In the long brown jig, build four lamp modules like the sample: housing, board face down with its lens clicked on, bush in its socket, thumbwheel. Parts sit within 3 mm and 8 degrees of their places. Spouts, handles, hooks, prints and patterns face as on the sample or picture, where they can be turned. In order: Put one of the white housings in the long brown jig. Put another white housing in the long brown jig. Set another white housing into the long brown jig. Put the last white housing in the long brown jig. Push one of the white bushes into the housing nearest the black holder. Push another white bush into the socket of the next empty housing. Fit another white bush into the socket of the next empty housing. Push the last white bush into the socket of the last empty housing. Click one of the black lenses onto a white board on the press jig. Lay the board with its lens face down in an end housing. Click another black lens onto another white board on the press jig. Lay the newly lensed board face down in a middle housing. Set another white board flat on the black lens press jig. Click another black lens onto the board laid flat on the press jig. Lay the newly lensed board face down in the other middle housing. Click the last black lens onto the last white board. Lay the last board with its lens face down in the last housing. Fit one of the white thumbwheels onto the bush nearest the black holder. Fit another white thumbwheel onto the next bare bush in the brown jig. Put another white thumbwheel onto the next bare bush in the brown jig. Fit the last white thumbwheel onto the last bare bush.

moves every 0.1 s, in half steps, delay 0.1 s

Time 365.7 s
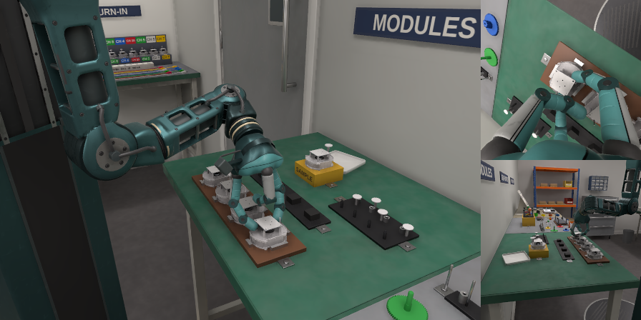C525 R510594388519592465463540584043t500530607i526515653m474515653e443552379

Ri502501500m498501500
hold
Ri502501499m498501499
hold
Ri502501500m498501500
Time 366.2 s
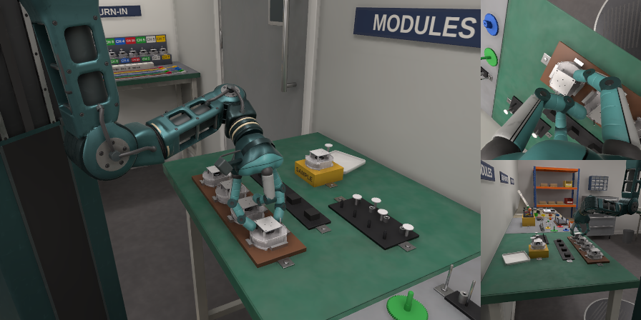C525 R510594388519592465463540584047t500530607i528516653m472516653e443552379

Ri503502500m497502500
hold
hold
R500488500
R500476500
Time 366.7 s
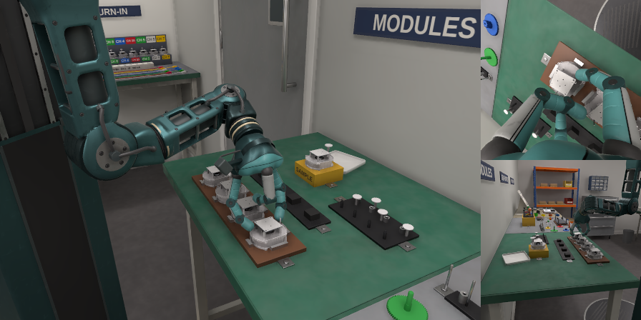C525 R510594388519592465463540584052t500530607i531518652m469518652e443552379

R500472500
R500474500
R500484500
R500494500
hold
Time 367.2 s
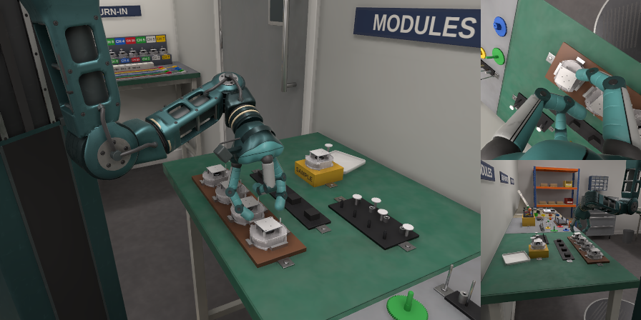C525 R510588388519592465463540584052t500530607i532518652m468518652e443552379

hold
R500492498503502495500
R500486498511508490500
R500482498523518478500
R500482498537528466500
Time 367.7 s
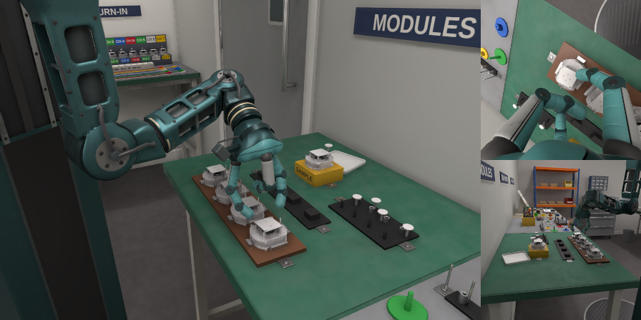C525 R510587388522592467466538586052t500530607i532518652m468518652e443552379

R497488496547538456500
R497494496553546453500
R500498498555552454500
R500502498554556459500
R502504500553560465500
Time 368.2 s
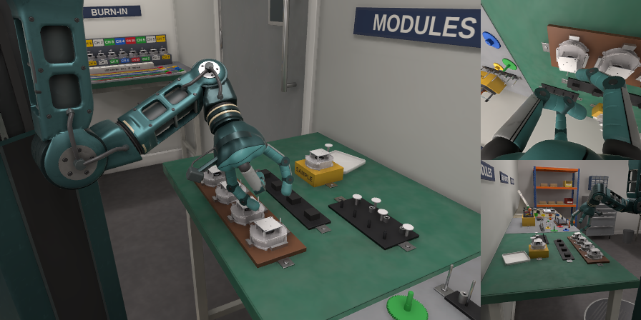C525 R510584388549587493509503600052t500530607i532518652m468518652e433551371

R502506502554562469500
R504506501552564473500
R504506501551566475500
R504502501547568478500
R500502502543570481500
